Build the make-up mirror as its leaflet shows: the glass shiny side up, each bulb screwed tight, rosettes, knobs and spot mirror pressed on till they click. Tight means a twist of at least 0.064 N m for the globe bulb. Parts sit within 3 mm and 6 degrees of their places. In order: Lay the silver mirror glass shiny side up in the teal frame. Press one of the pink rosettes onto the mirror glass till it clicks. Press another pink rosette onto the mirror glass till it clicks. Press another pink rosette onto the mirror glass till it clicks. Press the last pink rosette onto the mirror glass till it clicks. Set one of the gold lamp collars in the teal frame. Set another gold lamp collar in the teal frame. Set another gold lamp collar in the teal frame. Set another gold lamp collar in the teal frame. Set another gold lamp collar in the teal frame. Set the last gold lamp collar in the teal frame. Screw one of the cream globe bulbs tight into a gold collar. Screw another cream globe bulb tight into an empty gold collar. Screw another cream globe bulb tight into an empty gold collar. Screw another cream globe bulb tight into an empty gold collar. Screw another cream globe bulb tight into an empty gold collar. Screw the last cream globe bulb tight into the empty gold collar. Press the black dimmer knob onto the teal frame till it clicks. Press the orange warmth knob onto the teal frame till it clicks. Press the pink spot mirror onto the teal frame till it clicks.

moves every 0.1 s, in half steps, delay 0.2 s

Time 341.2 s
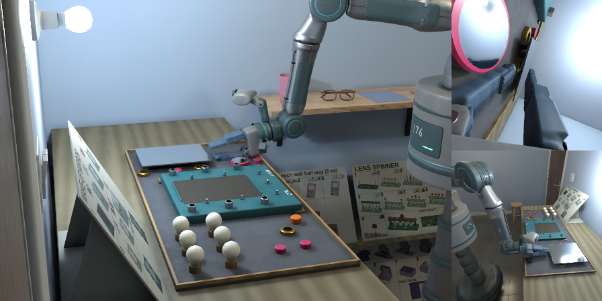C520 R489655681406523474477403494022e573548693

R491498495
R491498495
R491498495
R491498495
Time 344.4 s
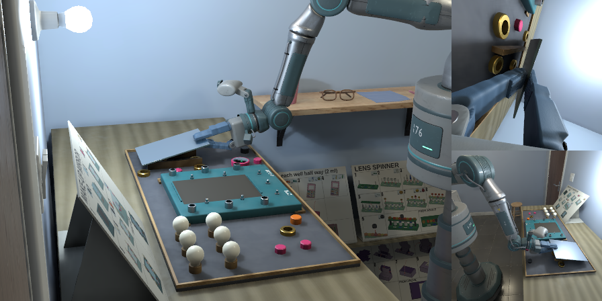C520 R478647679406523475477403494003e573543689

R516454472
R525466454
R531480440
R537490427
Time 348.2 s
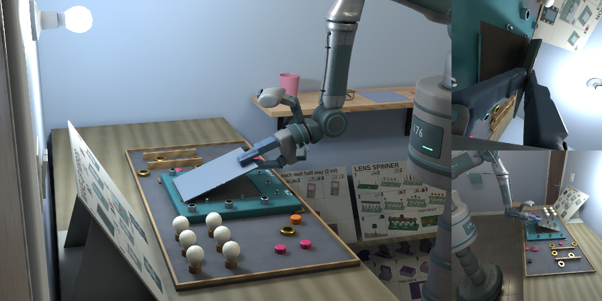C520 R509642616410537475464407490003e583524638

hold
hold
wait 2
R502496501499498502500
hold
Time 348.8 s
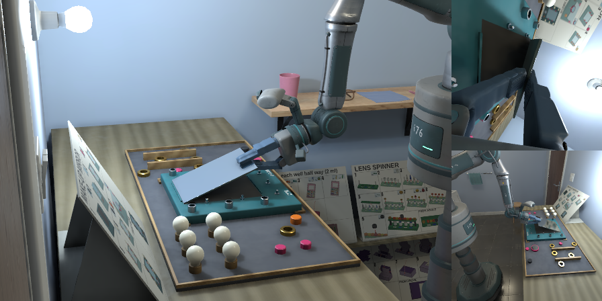C520 R509642616410537475464407490003e583525638

hold
R501496498
hold
hold
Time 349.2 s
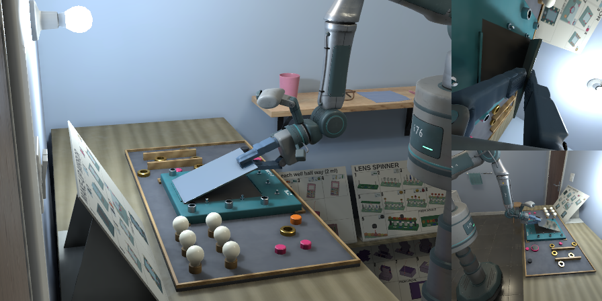C520 R509642616411537475464407490003e583525638

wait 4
R500496500500500500510
R500496500500500500508
hold
R502498501
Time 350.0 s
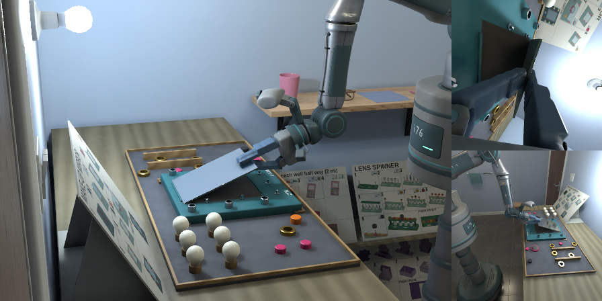C520 R509642616411537475464407490004e583524638

R502498501499498502510
hold
R502496501500500500500
hold
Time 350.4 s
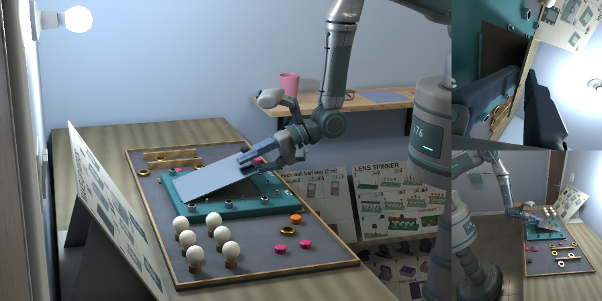C520 R509642616411537475464407490014e583525638

hold
hold
R502498501500500500511
hold
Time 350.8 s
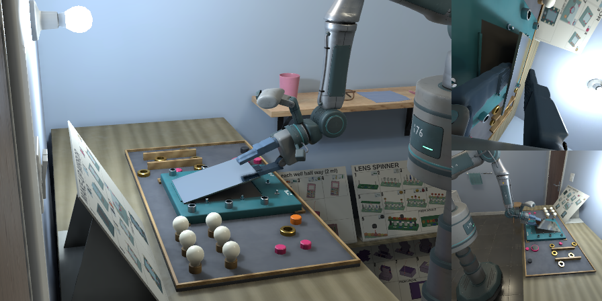C520 R509642616411537475464407490027e583525638

hold
hold
R503496500500500500507
hold
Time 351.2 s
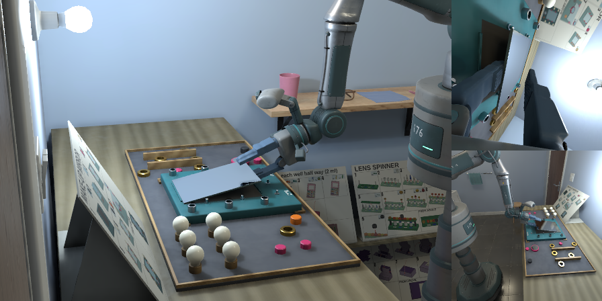C520 R509642616411537475464407490038e583525638

hold
hold
R500498500501500498500
R497500500502500494500
R493502499503500487500
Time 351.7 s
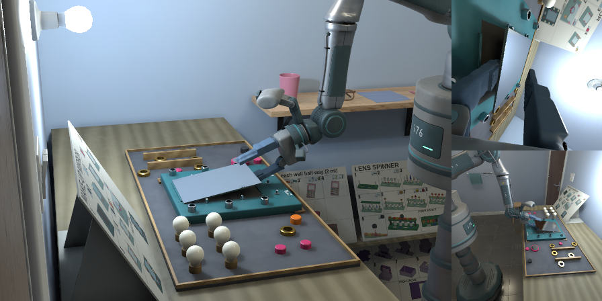C520 R509642616411537475464407490045e583525638

R488506498505502481500
R488508498505502478500
R491510498505500478500
R496508499506500477500
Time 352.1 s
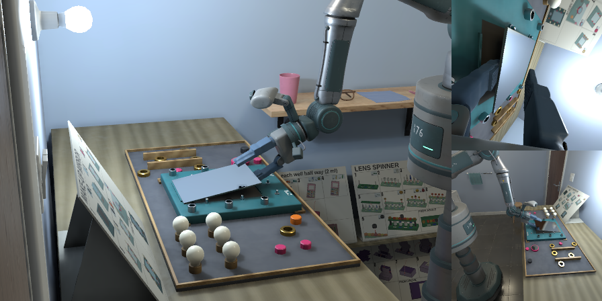C520 R508643616414546476456411488045e584521638

R500508500506500477500
R506506502505500481500
R512504505504500485500
R518502507503500490500
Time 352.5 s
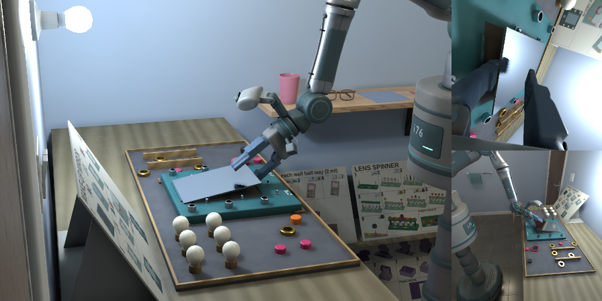C520 R506646615424561479441421484045e586517640

R521498507
R522494505
R522490505
R517476504
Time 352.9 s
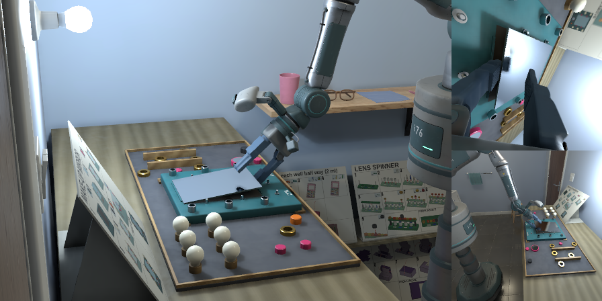C520 R509647616429567480435426482045e587515640

R516458506
R512448505
R510454503
R506470508501502498488
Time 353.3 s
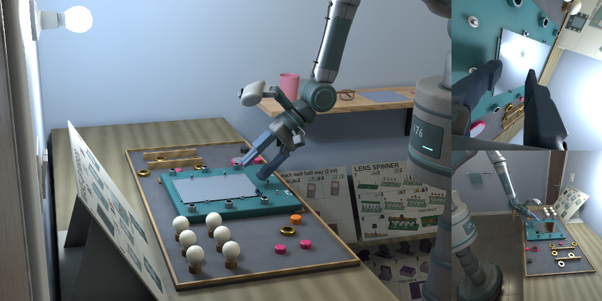C520 R513642617429567480435426482045e590509641

R504486517503502497500
R503494528509496495500
R502496541518490494500
R505496553531478494500
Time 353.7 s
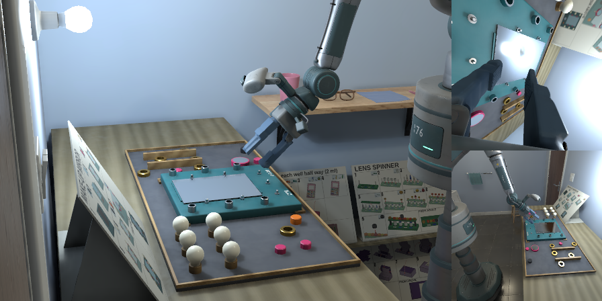C520 R514636619429568481434427482043e593503643

R510494560544464494500
R512492564551452495500
R516492565553446495500
R516492565550446492500
